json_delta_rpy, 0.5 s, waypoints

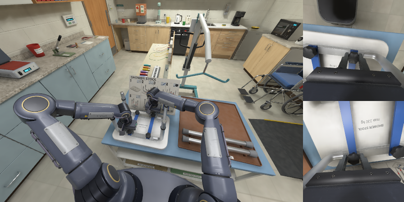R 537 88 72, 0 0 -100, 10 100 0, 40. L 371 224 72, 0 0 -100, -1 100 0, 31. Base. Camera 53 16 728, 69 12 -71, 18 -98 0

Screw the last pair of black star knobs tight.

{"right": {"position": {"x": 0.2, "y": -0.2, "z": 0.2}, "rotation": {"roll": -0.2, "pitch": 0.1, "yaw": -26.5}, "grip": 0.00}, "left": {"position": {"x": 1.1, "y": 0.1, "z": 0.1}, "rotation": {"roll": 0.1, "pitch": -0.3, "yaw": 26.5}, "grip": 0.37}, "base": {"forward": 0.0, "left": -0.2, "turn_left": 0.0}}
